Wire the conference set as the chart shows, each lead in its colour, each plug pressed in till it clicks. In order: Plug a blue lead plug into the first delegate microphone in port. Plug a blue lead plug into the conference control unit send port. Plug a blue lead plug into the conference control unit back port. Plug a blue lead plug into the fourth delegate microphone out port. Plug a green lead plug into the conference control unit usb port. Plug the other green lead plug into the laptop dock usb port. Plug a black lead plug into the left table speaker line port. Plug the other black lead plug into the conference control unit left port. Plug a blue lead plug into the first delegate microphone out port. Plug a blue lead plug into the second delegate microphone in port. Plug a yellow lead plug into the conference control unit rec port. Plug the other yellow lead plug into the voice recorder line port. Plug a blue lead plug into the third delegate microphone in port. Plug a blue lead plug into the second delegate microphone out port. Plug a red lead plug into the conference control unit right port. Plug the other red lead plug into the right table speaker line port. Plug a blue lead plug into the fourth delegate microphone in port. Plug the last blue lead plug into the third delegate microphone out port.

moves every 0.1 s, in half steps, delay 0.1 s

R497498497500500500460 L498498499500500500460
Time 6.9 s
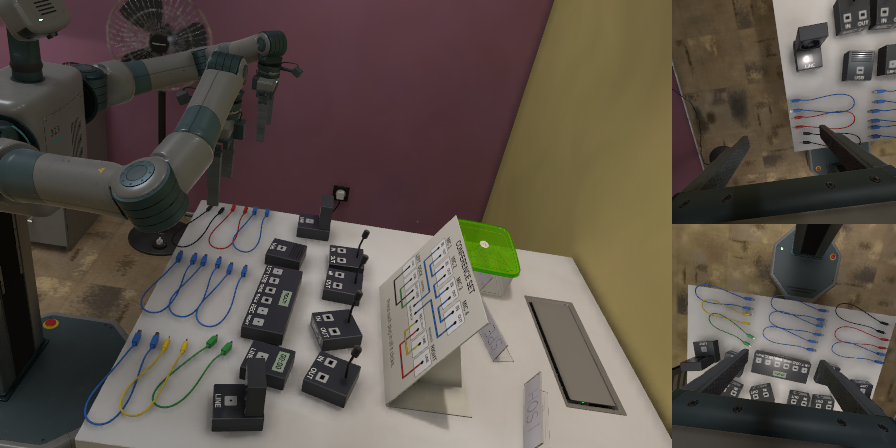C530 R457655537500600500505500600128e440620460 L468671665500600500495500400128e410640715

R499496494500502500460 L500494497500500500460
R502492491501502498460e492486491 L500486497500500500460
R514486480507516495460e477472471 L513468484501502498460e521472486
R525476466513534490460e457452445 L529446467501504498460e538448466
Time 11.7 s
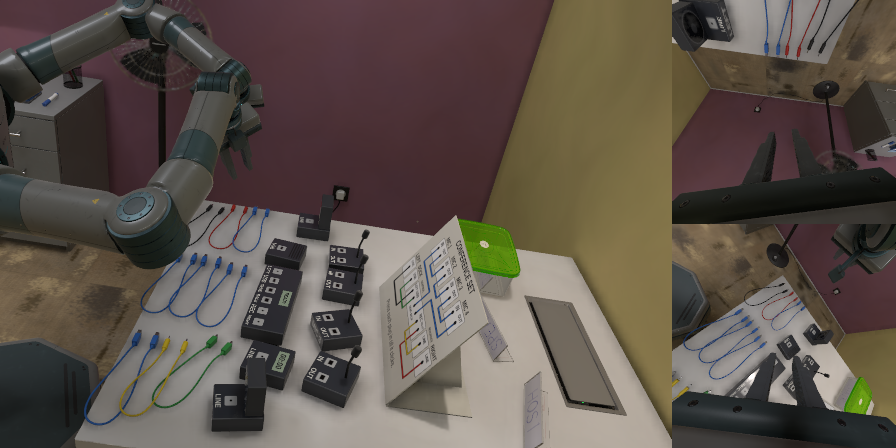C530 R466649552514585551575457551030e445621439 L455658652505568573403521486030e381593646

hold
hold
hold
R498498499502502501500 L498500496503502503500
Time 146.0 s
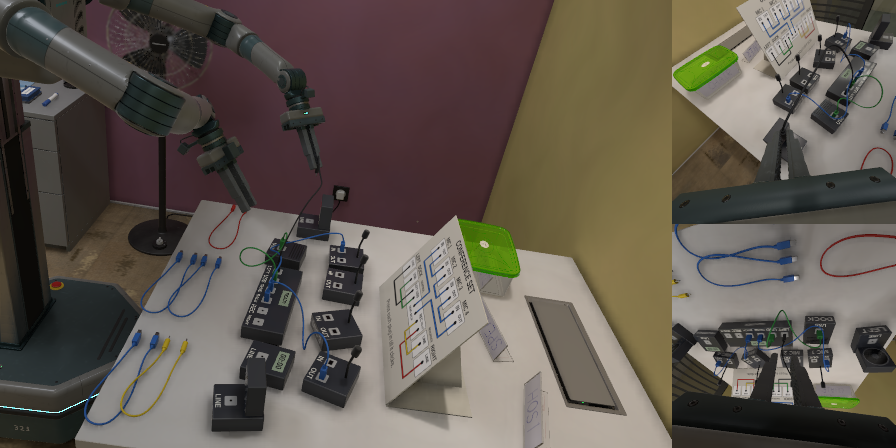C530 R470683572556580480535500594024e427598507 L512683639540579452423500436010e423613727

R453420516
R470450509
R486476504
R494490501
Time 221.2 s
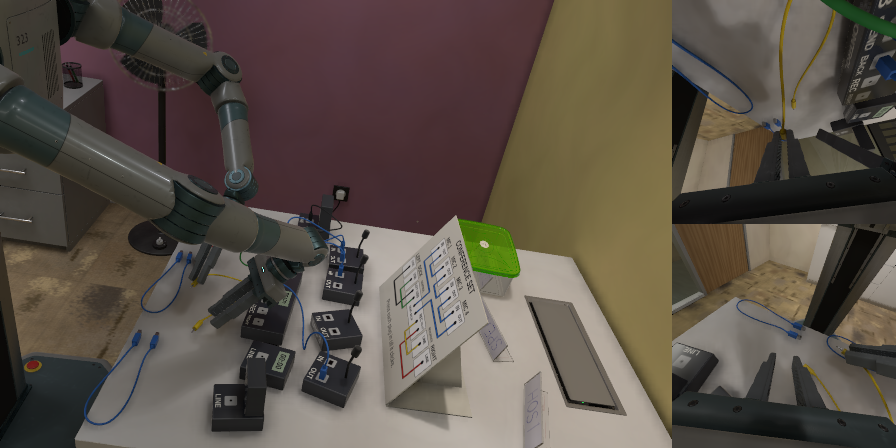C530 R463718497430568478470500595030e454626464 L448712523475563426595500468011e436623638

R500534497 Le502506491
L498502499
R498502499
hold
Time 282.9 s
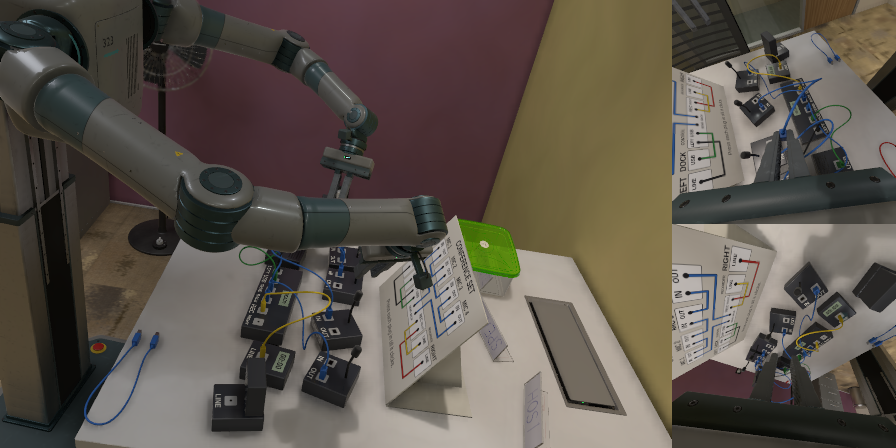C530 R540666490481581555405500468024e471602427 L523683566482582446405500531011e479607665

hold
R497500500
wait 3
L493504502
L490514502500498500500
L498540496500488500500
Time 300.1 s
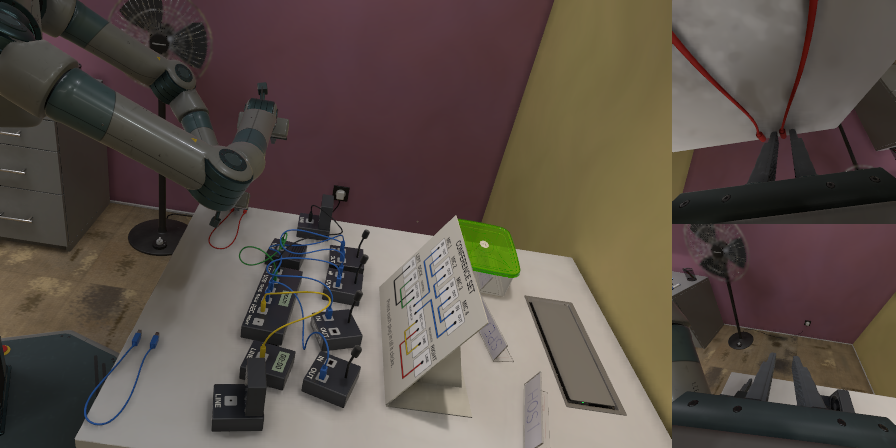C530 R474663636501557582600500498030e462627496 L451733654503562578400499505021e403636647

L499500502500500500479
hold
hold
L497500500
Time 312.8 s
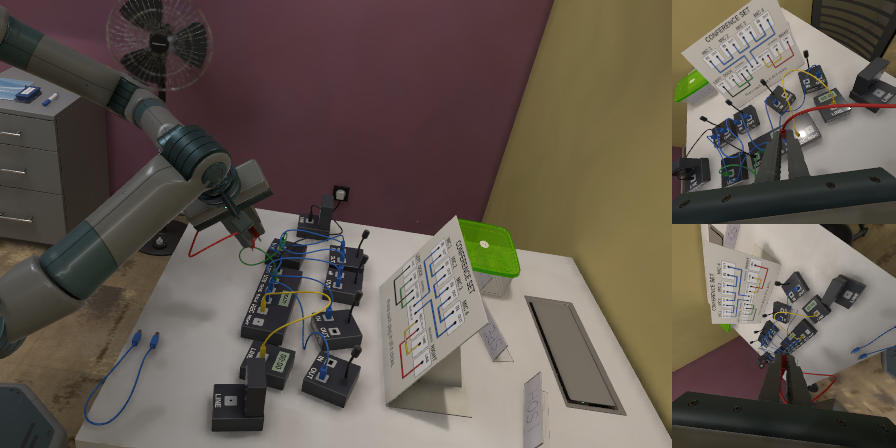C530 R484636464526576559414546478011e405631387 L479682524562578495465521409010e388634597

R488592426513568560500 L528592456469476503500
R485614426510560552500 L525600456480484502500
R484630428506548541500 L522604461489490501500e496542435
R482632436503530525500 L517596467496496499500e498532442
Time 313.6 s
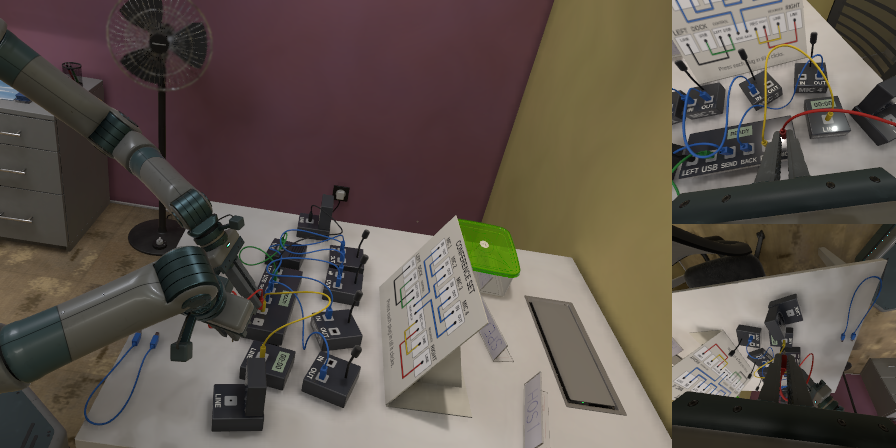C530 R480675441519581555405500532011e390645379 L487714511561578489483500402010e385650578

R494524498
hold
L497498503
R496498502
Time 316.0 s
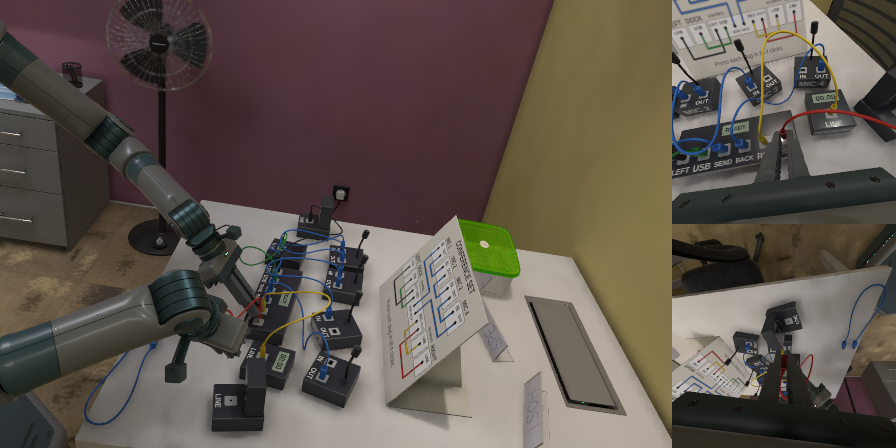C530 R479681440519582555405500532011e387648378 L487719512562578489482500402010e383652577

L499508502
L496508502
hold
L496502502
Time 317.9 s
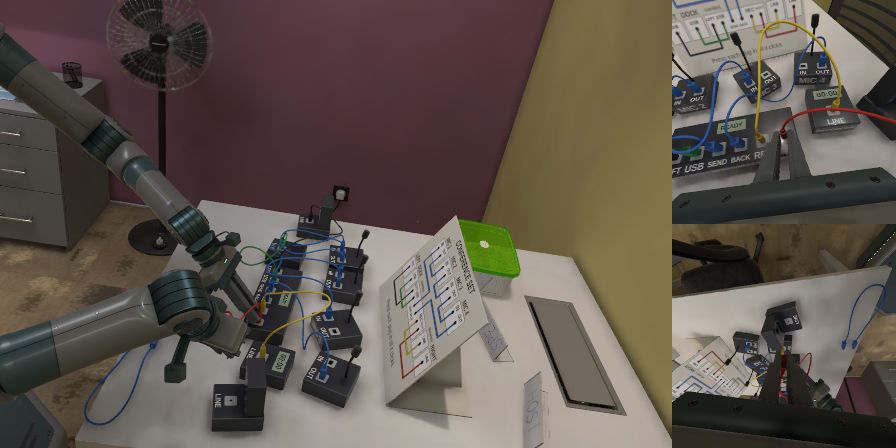C530 R479681440519582555405500532011e388648379 L487724512562577489482500402025e382654575

hold
hold
R496498502 L492488501
L483476505
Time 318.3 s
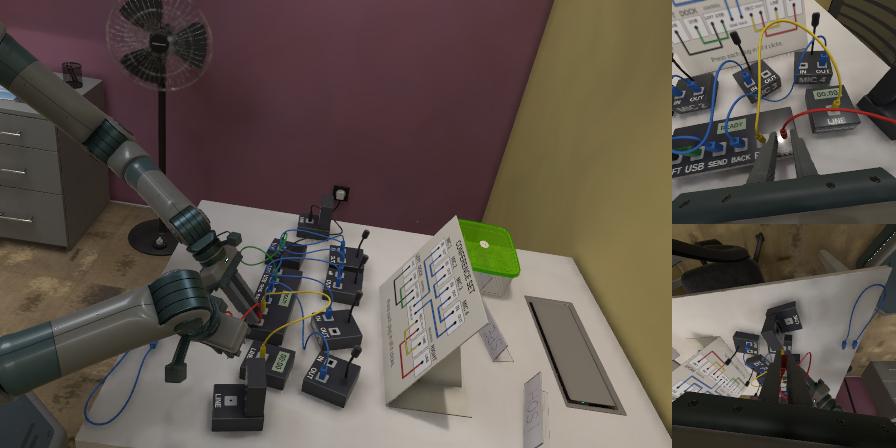C530 R479681440519582555405500532011e387648378 L487723512562578489482500402023e383654575

L462448508e495490537
L443420510e490486556
L427396513e486480568
L418382516
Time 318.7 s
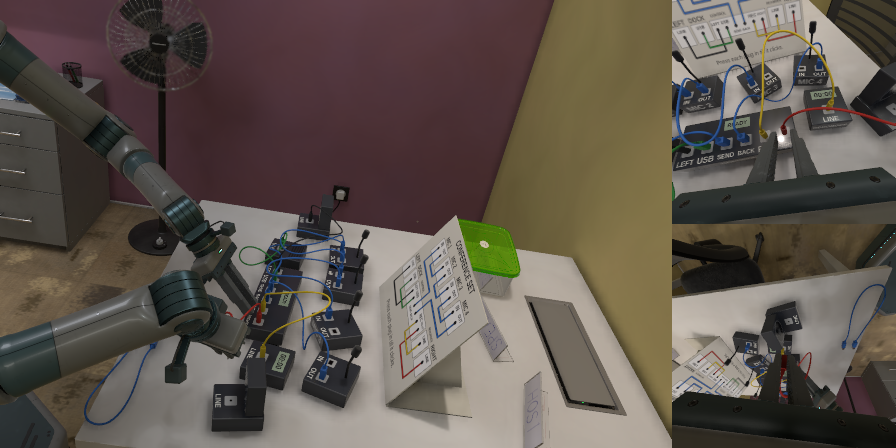C530 R479682440519582555405500532011e387648378 L482716513562578489482500402023e381653581

L416374517
L415372516
L416372514e501466550
L416372514
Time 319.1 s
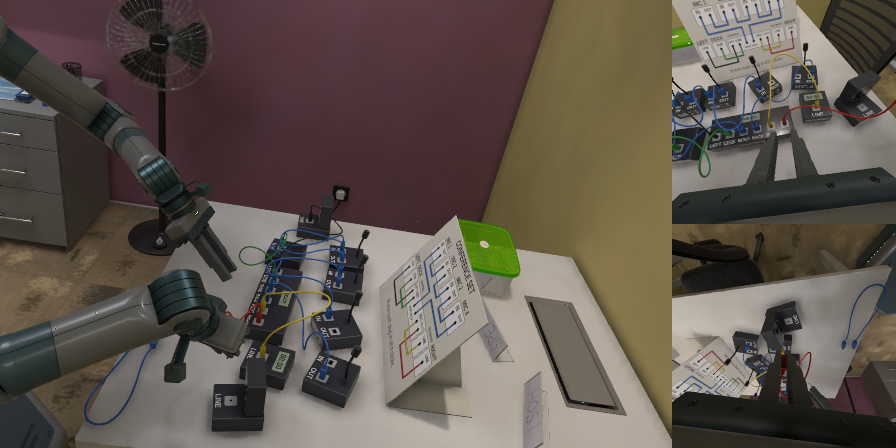C530 R479681440519582555405500532011e387648378 L467694515562577489482500402023e378649593

L422378517
L429392514
L447420511
L467450506
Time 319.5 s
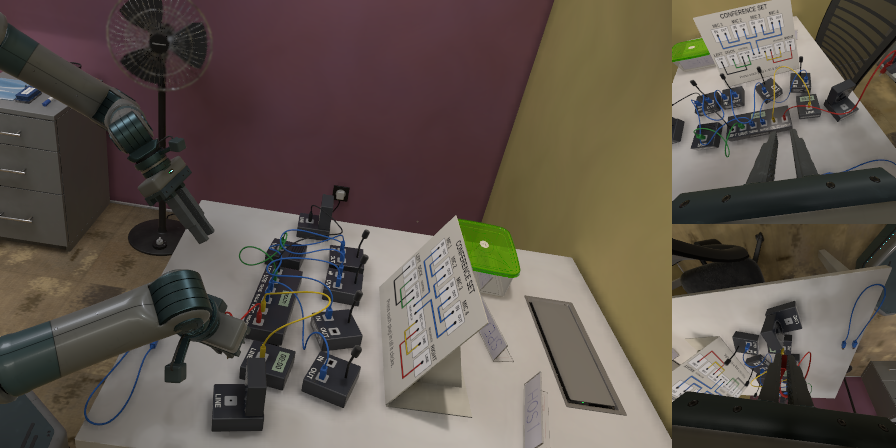C530 R479681440519582555405500532011e387648378 L453673518562577488482500402023e378643601

L483476502
hold
hold
hold
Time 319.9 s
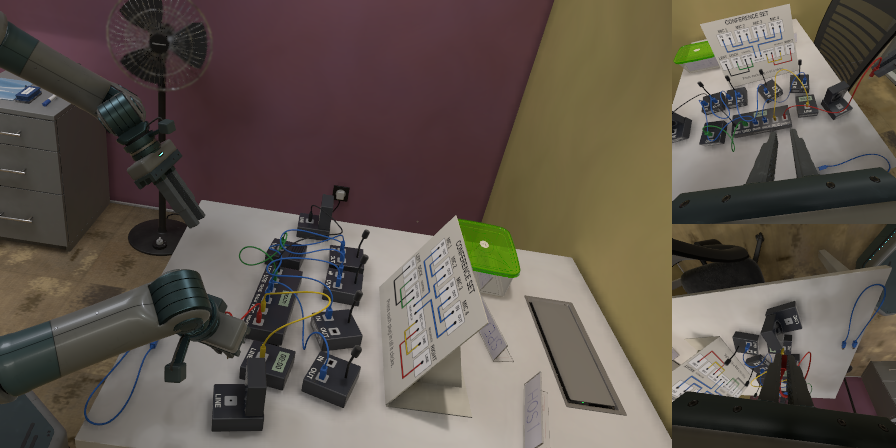C530 R479681440519582555405500532011e387648378 L449667518562578489482500402023e379641602

R497504503
R499514507
R500540518500498500500
R503564531500494500500
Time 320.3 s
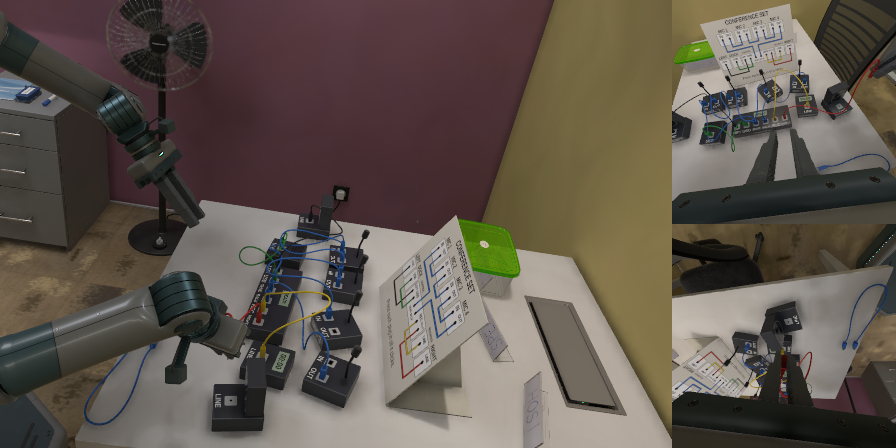C530 R479683441519582555405500532011e387648379 L449667518562578489482500402023e379641601

R504592542500490500500
R507606545500488500500
R505610538
R501602527501494498500e504524552
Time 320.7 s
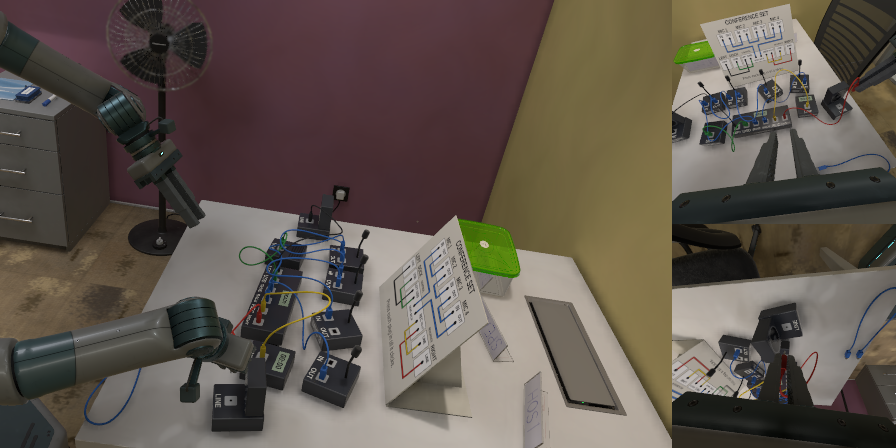C530 R481700448514581556403499526011e388652386 L449667518562578489482500402023e379641601

R499584514
R498564509
R499538504
R497520500
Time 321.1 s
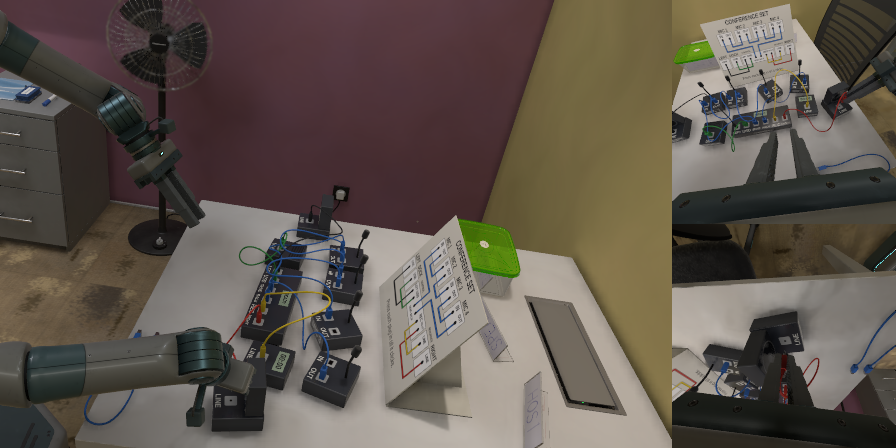C530 R481715451514581557403500524011e388655393 L449667518562578489482500402023e379641601

R498506499
hold
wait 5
R498502499
R500508497497500500500
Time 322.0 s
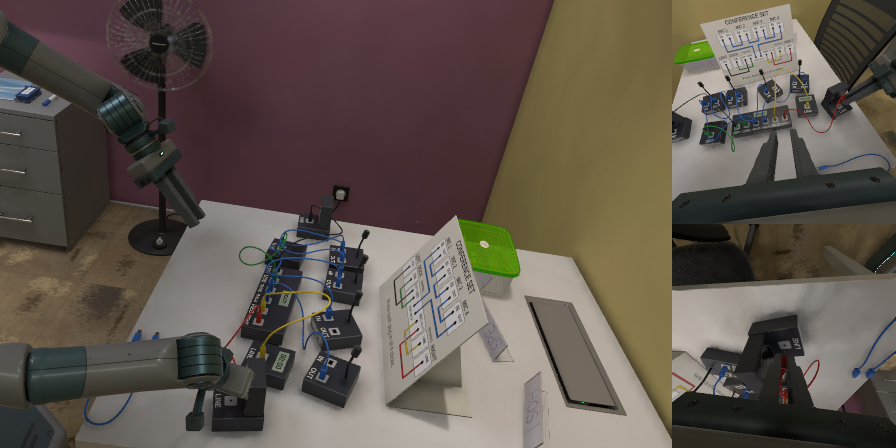C530 R481716450514581557403500524011e388656393 L449667518562578489482500402023e379641601

R500512497
R498510499
R498510499
R497510500
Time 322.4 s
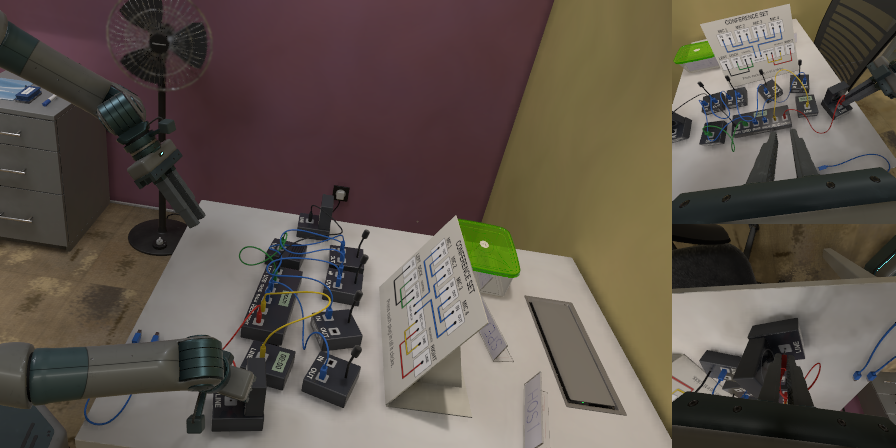C530 R481718450514582556403500524011e388656394 L449667518562578489482500402023e379641601

R497510500
R497508500
R498506499
R498504499
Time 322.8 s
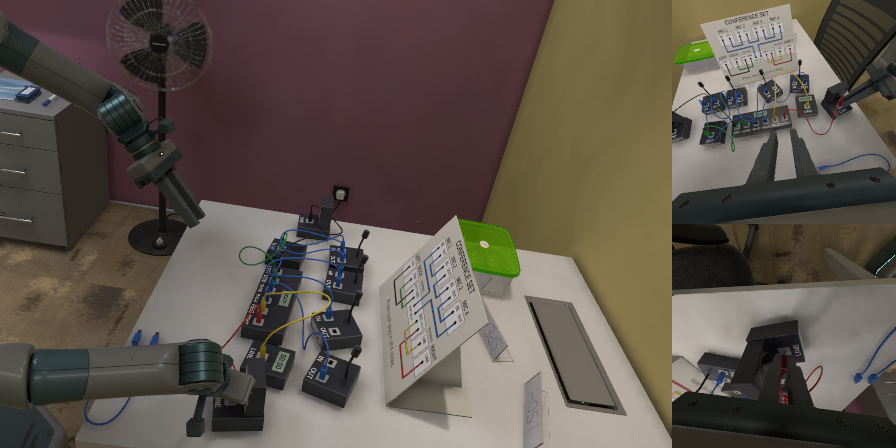C530 R481720450514582556403500524011e388656395 L449667518562578489482500402023e379641601

hold
hold
R498506499
R497510500
R497516500
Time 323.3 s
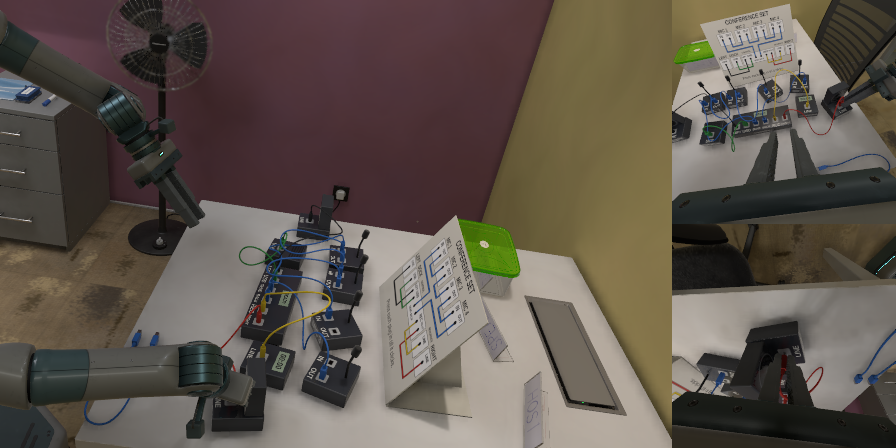C530 R481721450514582556403500524011e388656395 L449667519562578489482500402023e379641601

R497516500
R497518500
R497520500
R497518500
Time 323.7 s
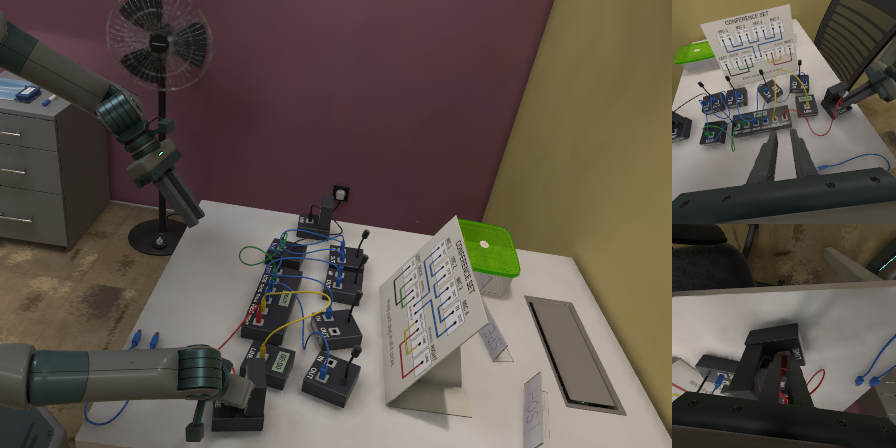C530 R481723450514581557403500524011e388656396 L449667518562578489482500402023e379641601

hold
hold
hold
R497506500
R497500500497500500514
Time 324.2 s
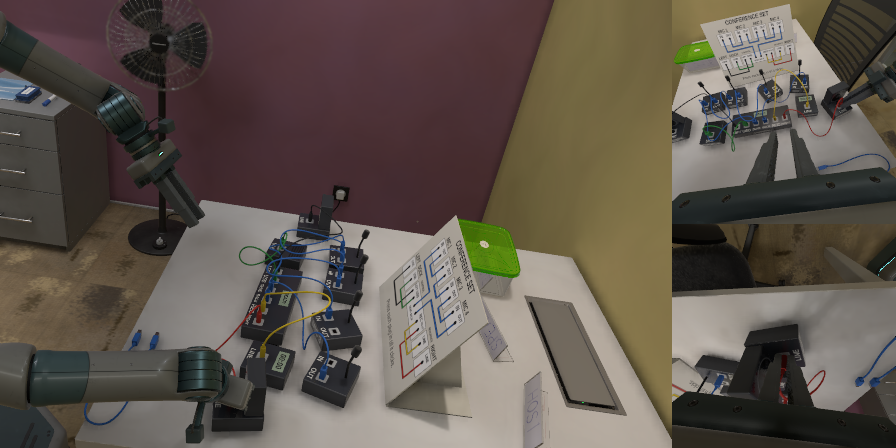C530 R481723450514581557403500524011e389656396 L449667518562578489482500402023e379641601

R497498500497500500513
hold
R497494500500500500500
R496494499
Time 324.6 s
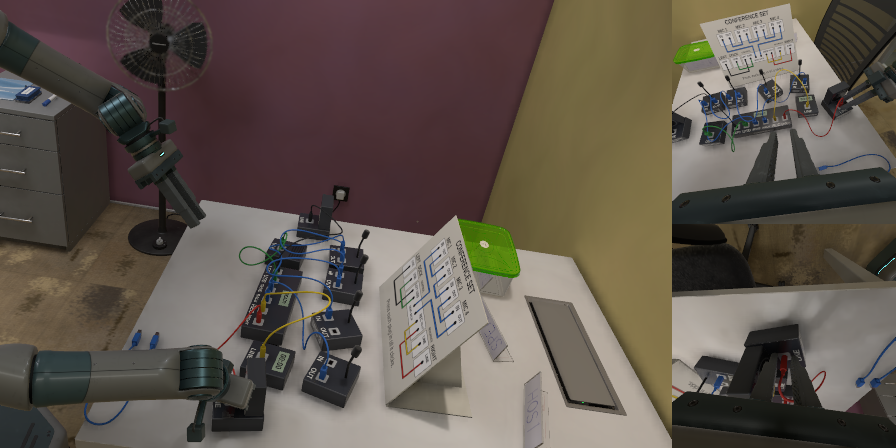C530 R481723450514582556403500524024e388657396 L449667518562578489482500402023e379641601

R497488495
R496474486 L499500502
R491448470
R485420452
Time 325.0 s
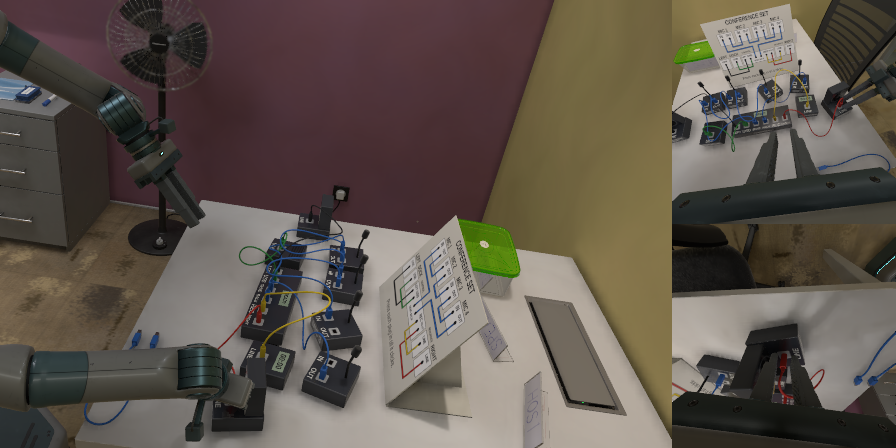C530 R481721449514582556403500524024e388656394 L449667519562578489482500402023e379641601

R482394436
R480378430
R481372428e493466435
R480370430
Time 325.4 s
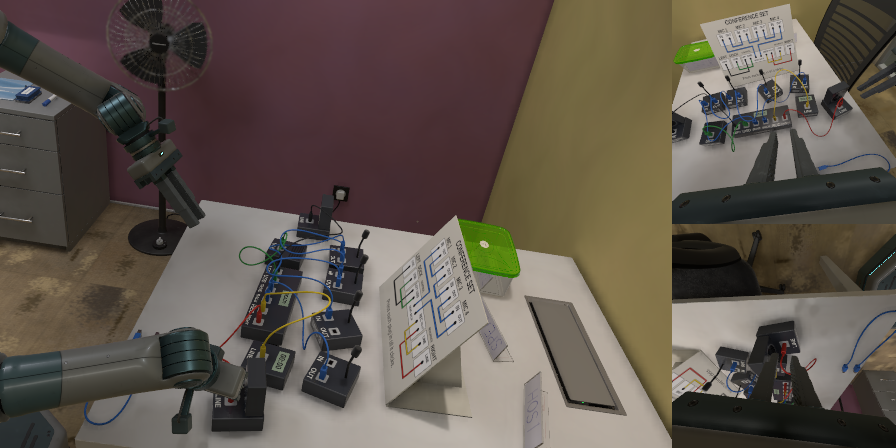C530 R478703437515582556403500525024e385653383 L449667518562578489482500402023e379641602

R480370430
R482370431
R481378435
R483390442
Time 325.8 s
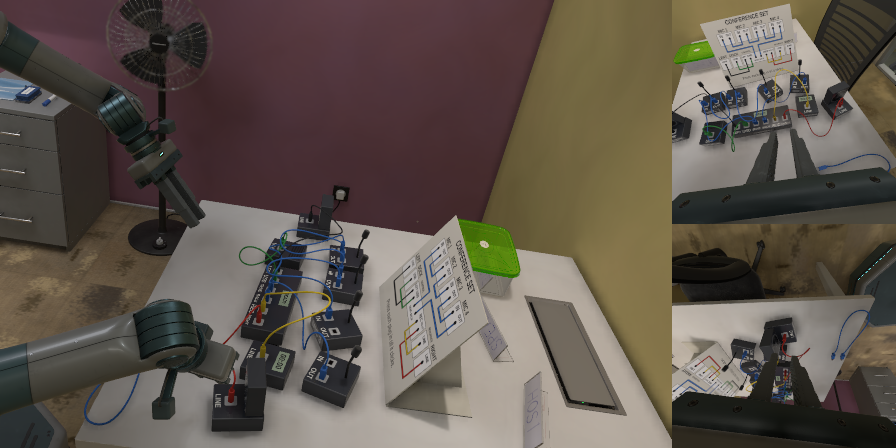C530 R475680425515582556403500525024e384646371 L449667519562578489482500402023e379641602

R486420457
R490450474
R496474489
R498488499
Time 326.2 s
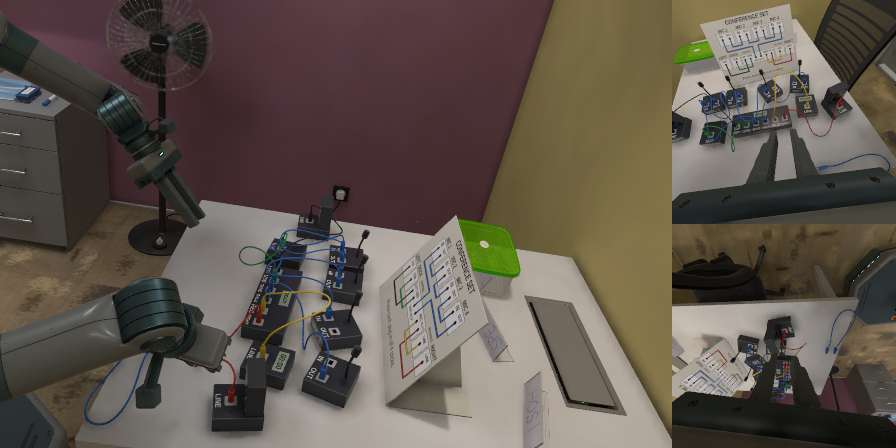C530 R473667417514582556403500525024e384639364 L449667518562578489482500402023e379641602

hold
hold
R496490499500500500506 L494490501500500500507
R493482499500498497500 L492482501
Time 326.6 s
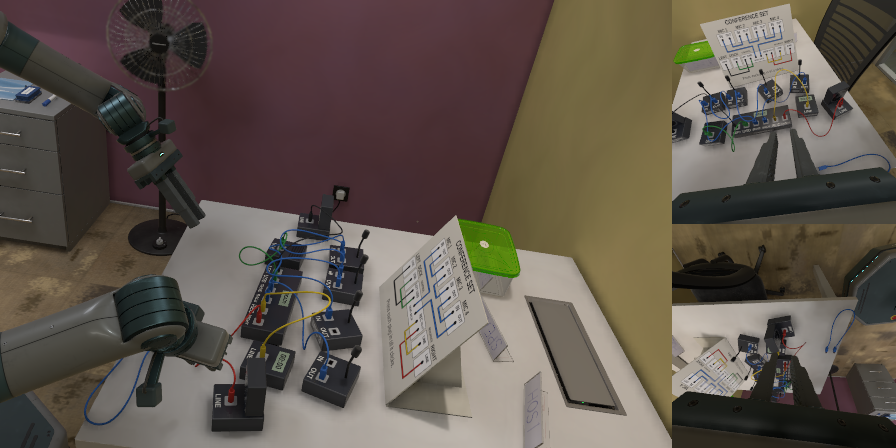C530 R473666417514581556403500524025e384638364 L449667518562578489482500402023e379641602

R481472508497486487500 L493468499503500500500
R470468522497472475500e485508493 L497464500506502499500
R463478537496456461500 L504472501520510498500
R462494549494446451500 L512488507534520497500e538460492
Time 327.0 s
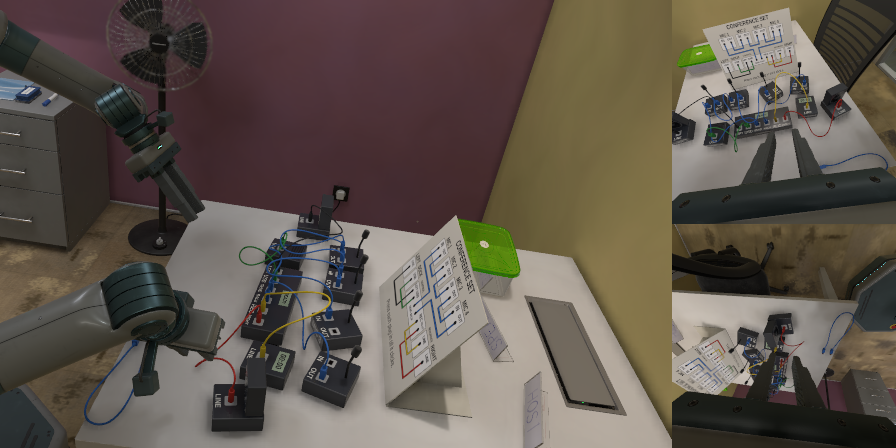C530 R470662419516581557401509514030e382638362 L449662518562578490481502402030e381639601

R464510561491440444500 L514506514548530498500e540454489
R467518566491438441500 L515516520557534500500e540452489
R470524568490438440500 L511524524564538503500e539454483
R470526568488438439500 L510528529567540506500e539454483
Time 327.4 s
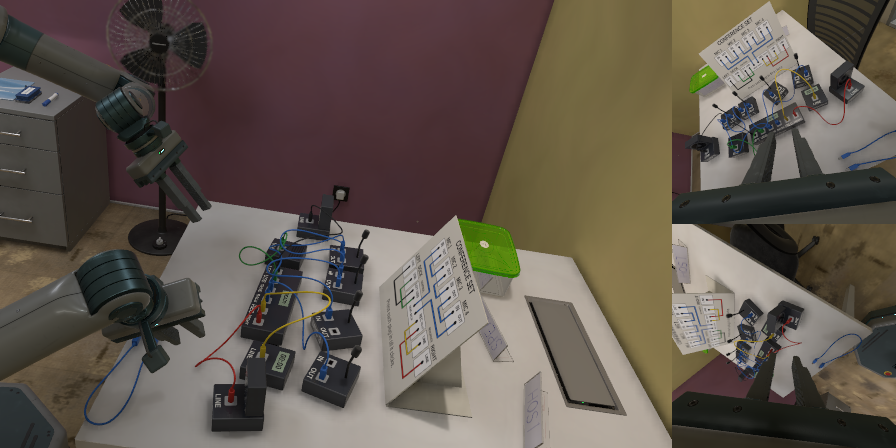C530 R464664429522578559412542478030e376643361 L452663520562578502464531412030e388632599

R472530570486440437500 L508532535569542510500e538454482
R475532572485442439500 L507534539570542513500e536454481
R475536575484442438500 L503538541571542517500
R478536578482442436500 L502540542572542520500
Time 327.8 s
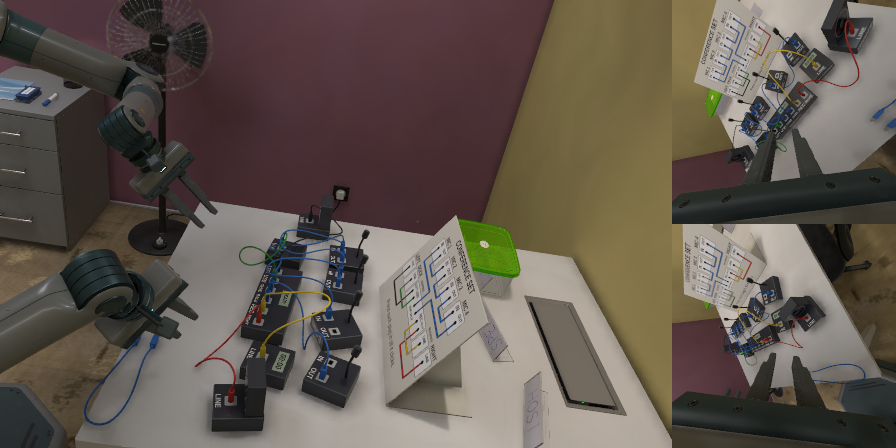C530 R460670441528574562447565446030e370649362 L453669526560577520443560444030e395624596

R477540579482442436500 L501542547571540524500
R480540582481444435500 L497542552569540526500
R482544583478446435500 L494544555568538530500
R483542584478448435500 L492546558566536533500
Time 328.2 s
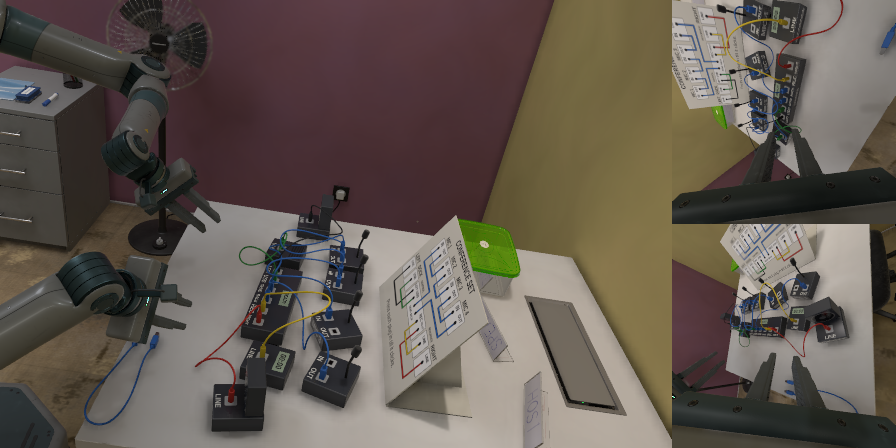C530 R456677455534569564498569427030e367654365 L454677534557573538425565490030e400618592

R484542580478454441500 L491544555560532534500e520478475
R488538572482460449500 L492538551552528532500e518478478
R490526554486472463500 L493528538535518523500
R493516533492482478500 L494516523520510514500
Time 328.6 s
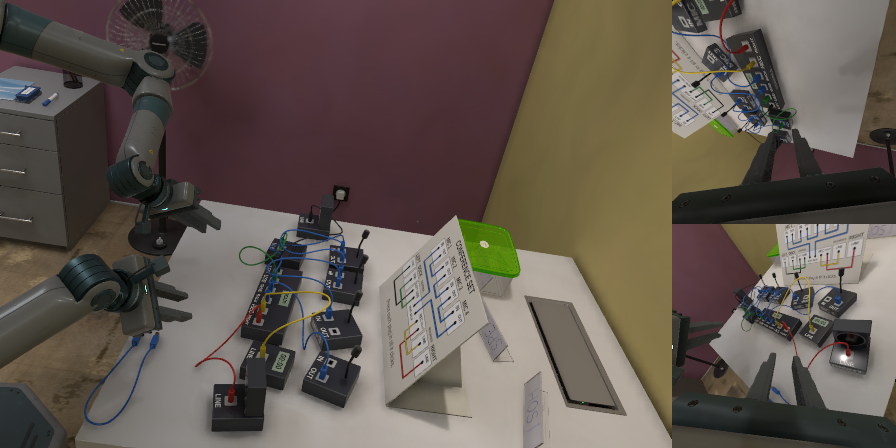C530 R454685469539565566540552425030e365659370 L453685544552567553415546526030e403614588

L494508511508504506500
L496500505503502503500
hold
hold
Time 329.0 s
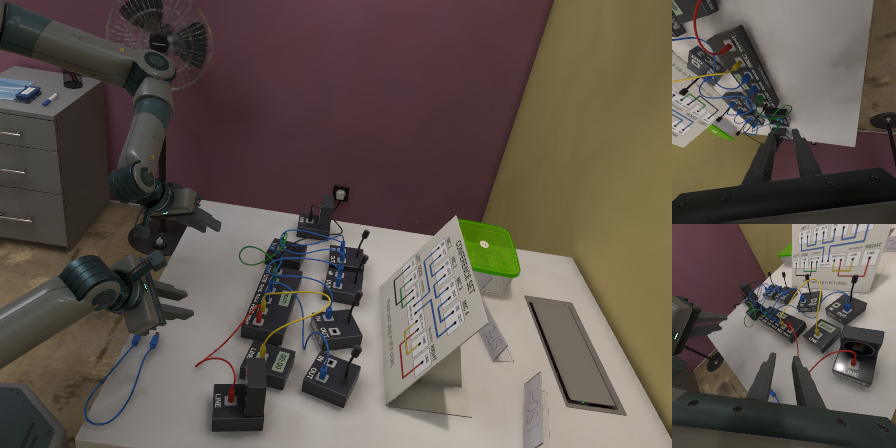C530 R454687472540564566548547426030e365660371 L452687546551566556414540531030e404613587

hold
B500498501
B498493505
L498498499 B496485510
B495476515
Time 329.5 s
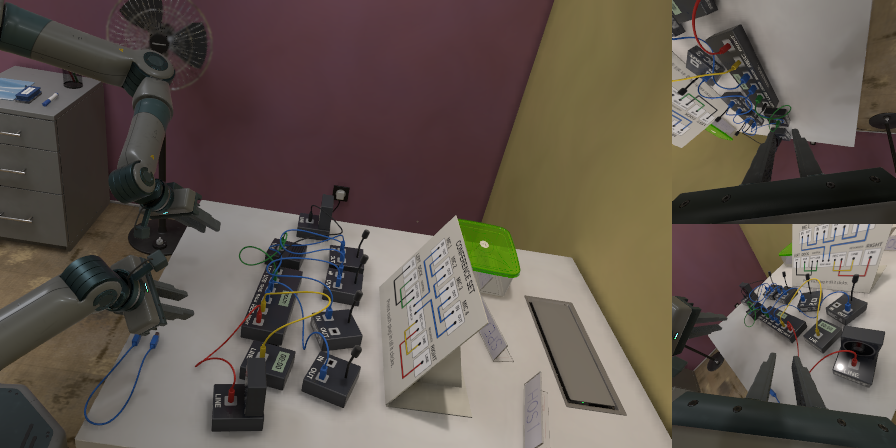C530 R454687472539564566548547426030e365660371 L452687546550566556414540530030e403613586

B494468519
B492461524
B490454529
B489448533
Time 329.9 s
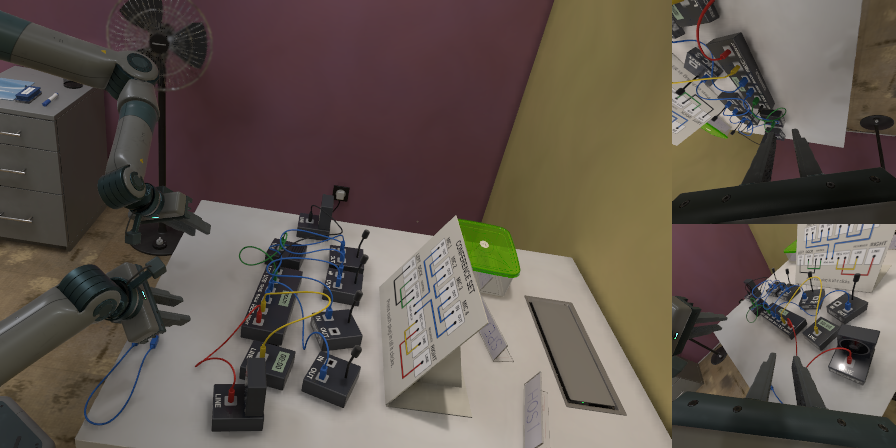C530 R453687467535564569553547429030e370660362 L446687540547566559412540525030e396613579

B489443536
B488439539
B487435541
B487432543
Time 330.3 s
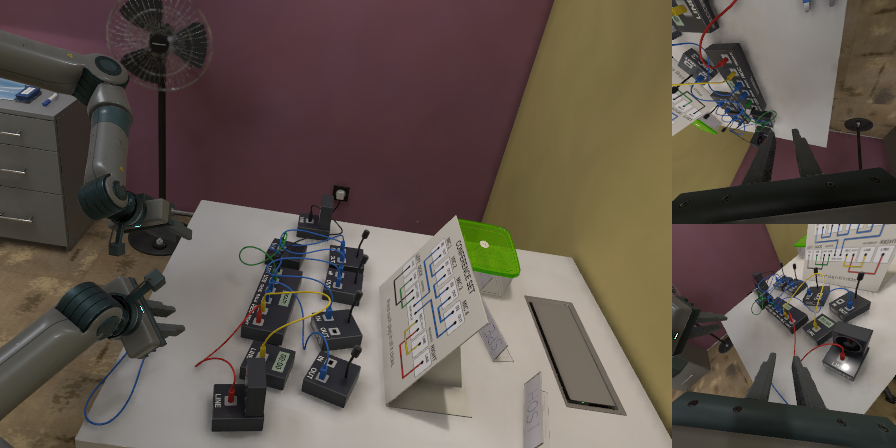C530 R451687459527564572560547436030e380660346 L437687531540566564410540515030e383613565

B487429544
B487429545
B487429545
B487431544
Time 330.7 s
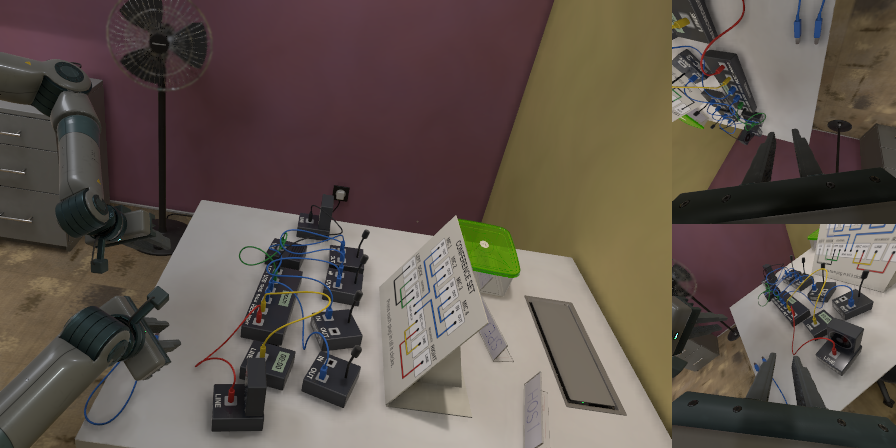C530 R451686448517564575568548444030e396660327 L427687518531566569408540503030e370613545

B487433542
B488436540
B488440538
B489446535
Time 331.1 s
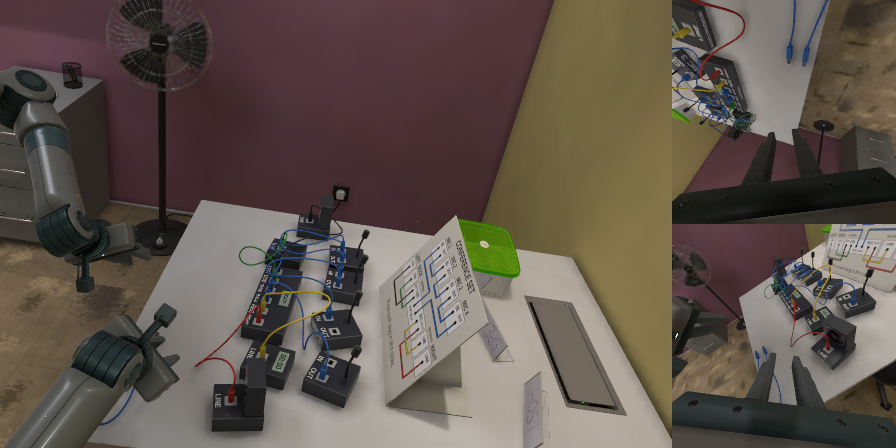C530 R453686439508564577574548453030e413660312 L420687505522566572409540492030e360613524

B490451531
B491457527
B492464522
B494472517
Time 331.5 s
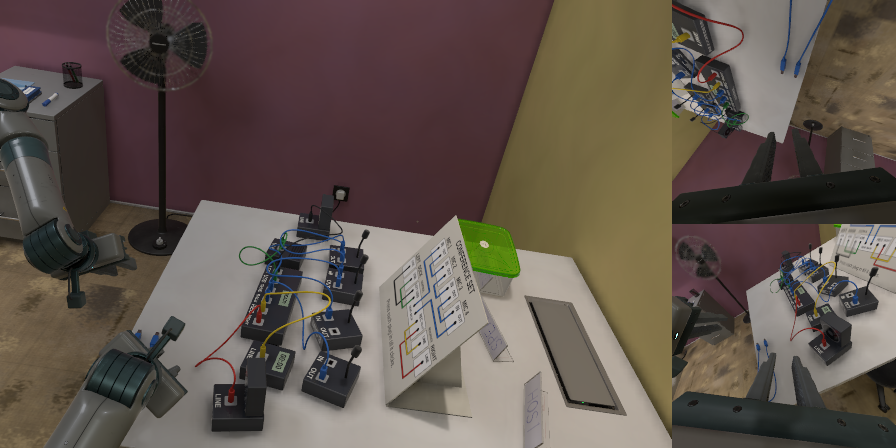C530 R454687432501564577578548460030e427660302 L416687496516566574410540484030e353613508

B496480513
B498489508
hold
hold
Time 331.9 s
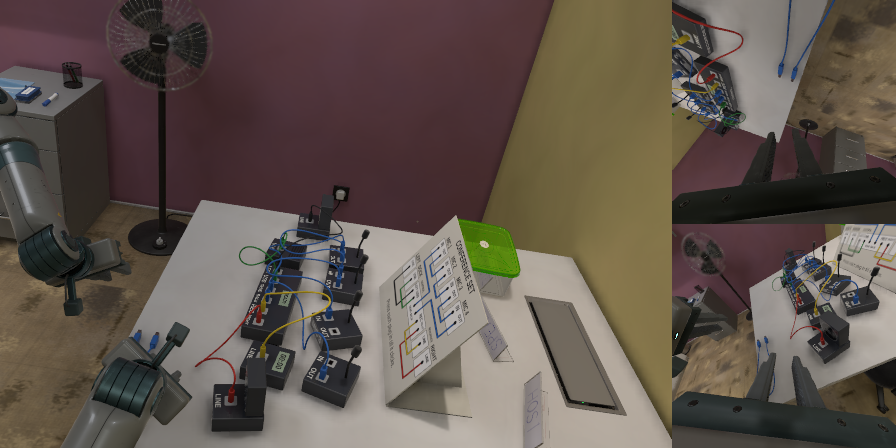C530 R455687430498564577580548463030e433660298 L415687492513566574410540481030e351613501

hold
hold
hold
R495500503501498496500 L496500502502502504500
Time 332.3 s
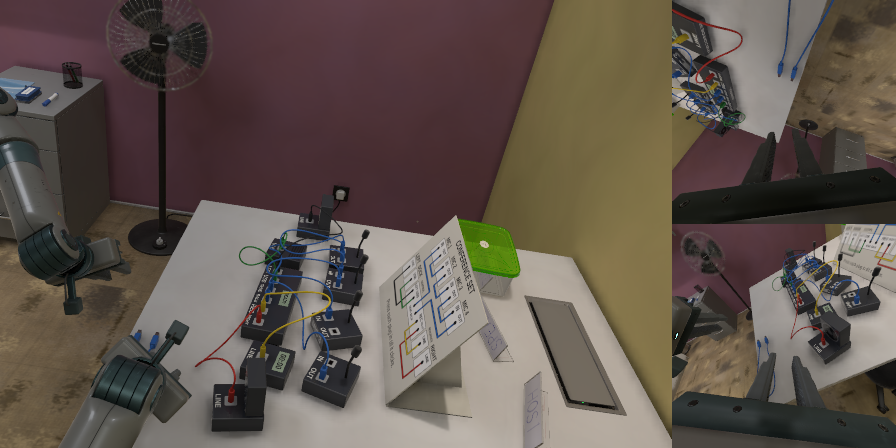C530 R455687431498564577580548463030e433660298 L414687492514566574410540481030e351613501

R488506511502494491500 L490506510504504508500
R475520531505484475500 L478520521509510523500
R462534549506474461500 L465534533514516537500
R446550572507464447500 L449548546516520549500
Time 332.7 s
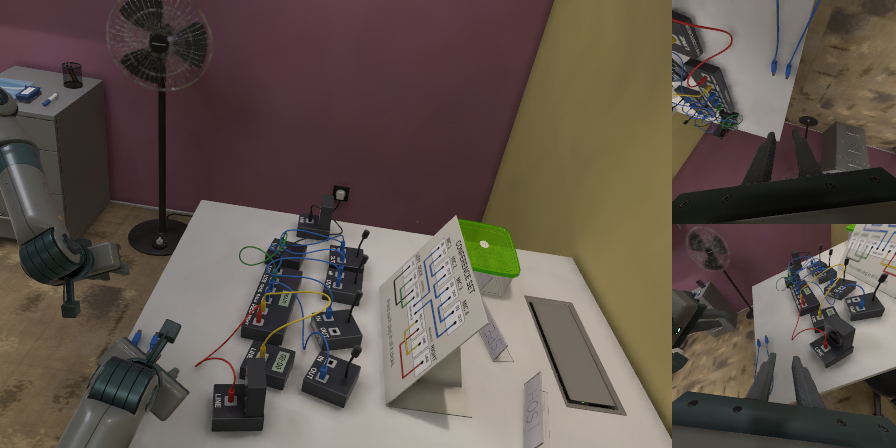C530 R452689433499562578586541468030e432661299 L412689494511564576407533486030e352613501

R438562589508460439500 L436556559517520552500
R432572602507464444500 L428562563513516544500
R436576608507472454500 L423562563509512530500
R439578610504484470500 L422558561505506517500e457514522
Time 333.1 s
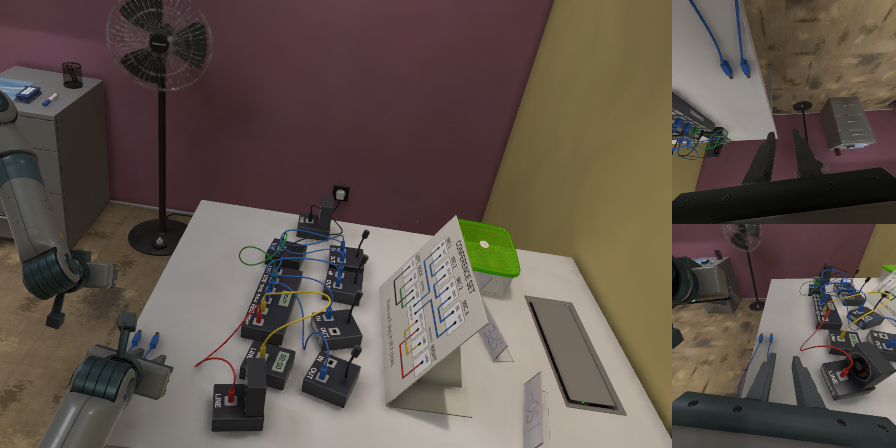C530 R442701449502559581599510491030e428666309 L402699505502558581400505499030e351614501

R446578608503492484500 L425552555
R455576603 L435540545
R467574592 L447530534
R478562572 L465516521
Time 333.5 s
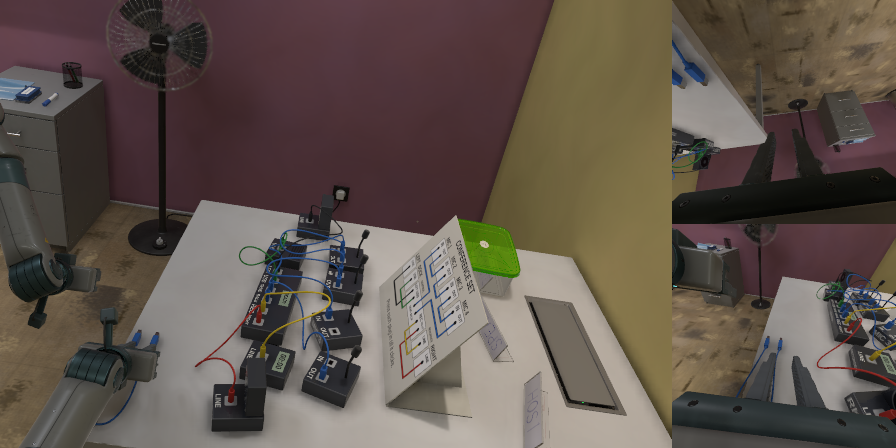C530 R433715469503557582600500497030e420672327 L389708514500557582400500500030e342617505

R488548550 L482506509
R497528526 L493500499
R500514510
L498496496
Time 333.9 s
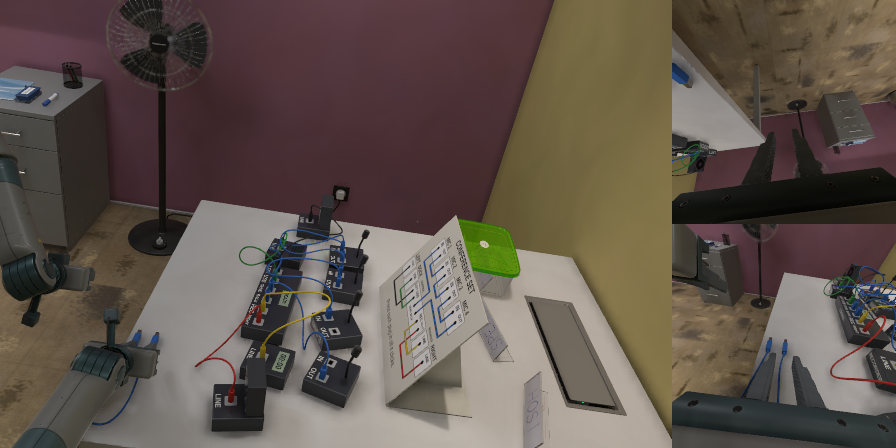C530 R431723478503557582600500496030e415674338 L386710516501558582400500501030e339618507

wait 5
L500498497
hold
hold
hold
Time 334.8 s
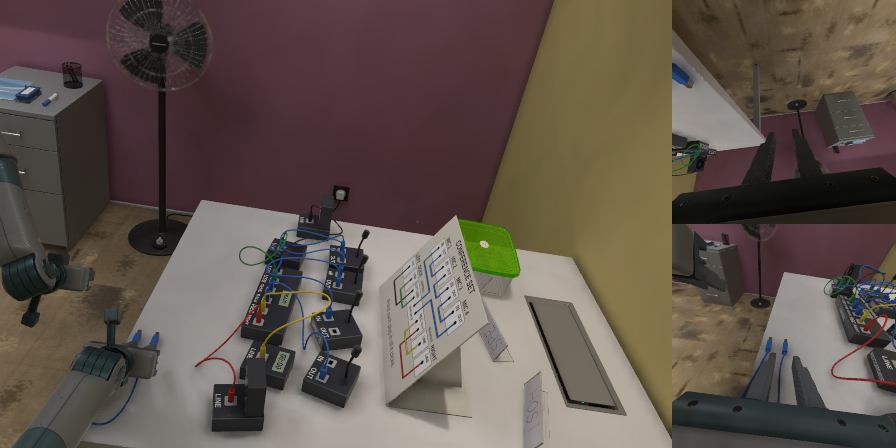C530 R431723478503557582600500496030e415674339 L386710516500557582400500500030e339618507

R500498497
L500498497
R503498497
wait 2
R498498499
hold
R498498499500500500491
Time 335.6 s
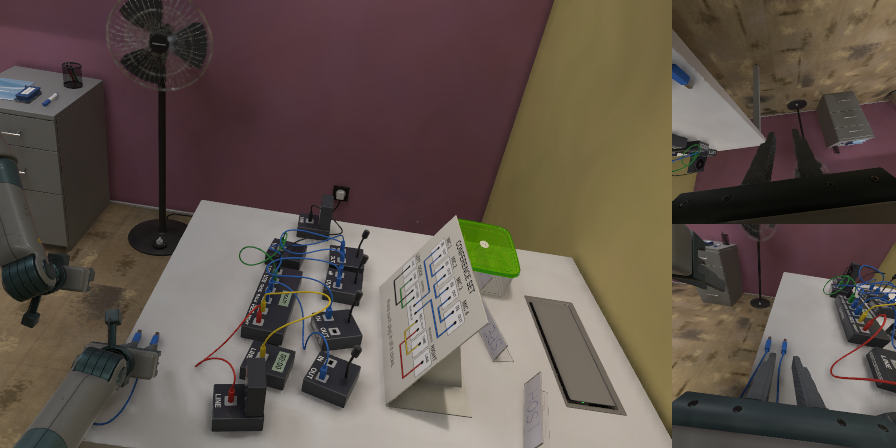C530 R431724478503557582600500496030e415674339 L386710516500557582400500500030e339618507

R498498506
R499498517
R500502538
R503510554
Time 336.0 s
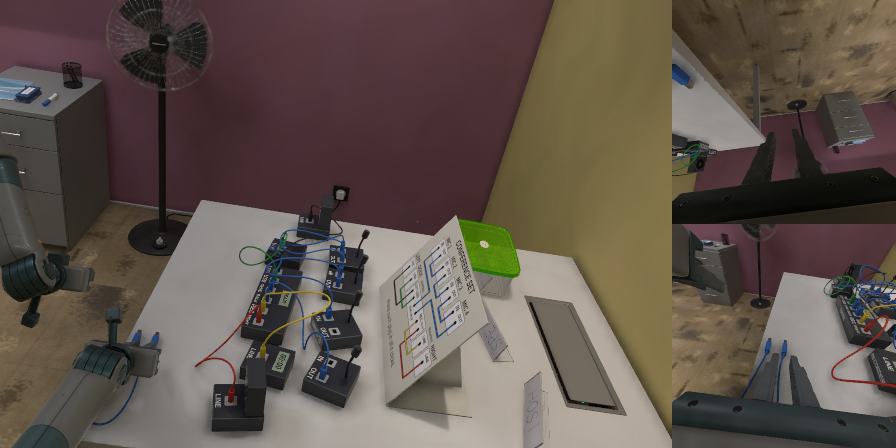C530 R431724480503557582600500496021e415673340 L386710516500557582400500500030e339618507

R502522564e505478576
R502534561
R502538548
R501538534
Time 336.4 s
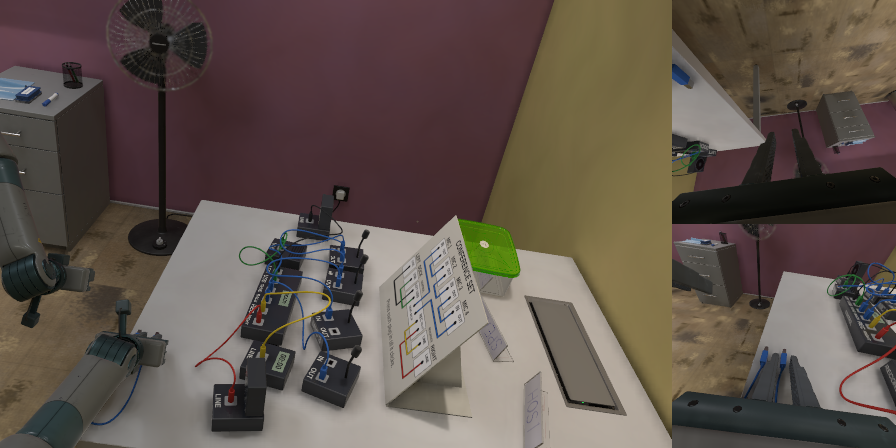C530 R432729491503557582600500496021e415670352 L386710516500558582400500500030e339618507

R502528517
R499516507
hold
R498502499
